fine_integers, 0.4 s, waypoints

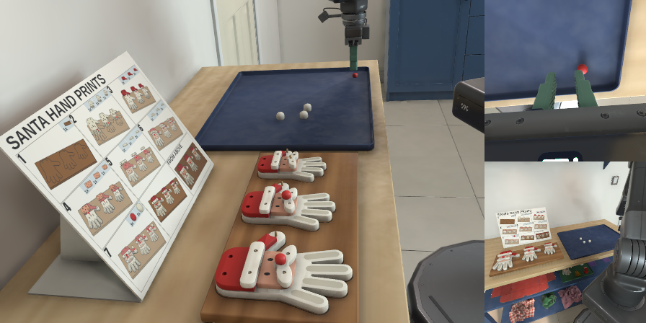R 255 -491 52, 0 0 -100, -42 -91 0, 25. Base. Camera 837 841 497, -14 -88 -46, -97 21 -10
25462,-49088,5204,-30638,6733,-12,2506,0,0,0

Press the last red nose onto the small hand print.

23879,-51550,4072,-30684,6758,21,2506,0,-27,0
